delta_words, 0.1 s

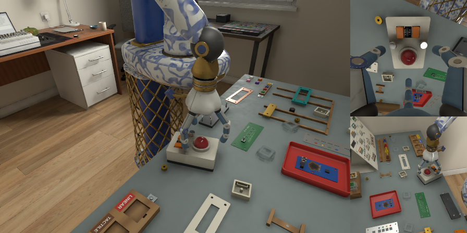R 66 387 486, -1 100 2, 74 0 67, 109, tips 0 -62 147, 55 32 147, -54 31 147. Base. Camera 480, -1 56 83, 100 2 0

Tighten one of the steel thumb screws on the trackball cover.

R left 2 up 4 near 2 cw 1 close 18t500507500i491494500m510494500 B500500500
